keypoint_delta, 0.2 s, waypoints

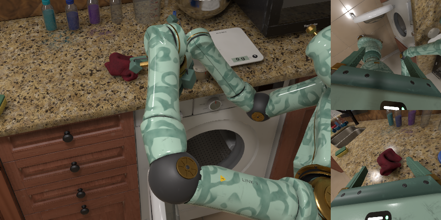R -67 790 1119, -80 44 41, 50 11 86, 110. L 41 687 778, 20 95 25, 37 -31 88, 110. Camera 1803, 0 68 73, 100 0 0

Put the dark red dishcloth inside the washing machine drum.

R465492504513531508523515503 L500500500
